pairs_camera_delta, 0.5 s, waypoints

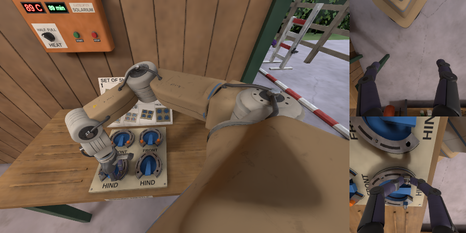R -239 242 544, 0 71 70, 7 70 -71, 9, tips 0 -15 145, 0 11 146. L -415 495 227, -1 71 70, 10 70 -71, 126, tips 0 74 147, 0 -73 147. Base. Head -56 44. Camera 611, 0 -72 -70

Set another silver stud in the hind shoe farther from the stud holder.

R: position x=-2 y=+0 z=+2 rotation rx=-0.4 ry=+44.9 rz=+43.9 grip=-9 thumb thumb_x=+0 thumb_y=+8 thumb_z=-3 index index_x=+0 index_y=-14 index_z=-7 | L: position x=+0 y=+0 z=+0 thumb thumb_x=+0 thumb_y=+0 thumb_z=+0 index index_x=+0 index_y=+0 index_z=+0 | base forward=+0 left=+0 turn_left=+0.0
